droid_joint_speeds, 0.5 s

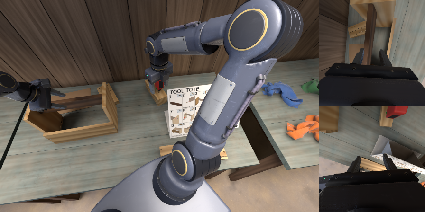R joints 15 10 5 108 -24 60 2, 391 -321 311, 0 0 -100, 0 -100 0, 66. L joints 12 48 37 76 -29 54 -91, 594 59 299, 16 -43 -89, -86 38 -33, 46. Torso joints 591. Base. Head -38 56. Camera 29 -44 833, 44 -34 -83, -61 -79 0

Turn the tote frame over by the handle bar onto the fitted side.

[0.00, 0.00, 0.00, 0.00, 0.00, 0.00, 0.00, 0.40, -0.37, 0.56, -0.14, -1.24, 0.01, 1.08, -0.17, 0.58, 0.000, 0.000, 0.000, 0.000, 0.00, 0.00]
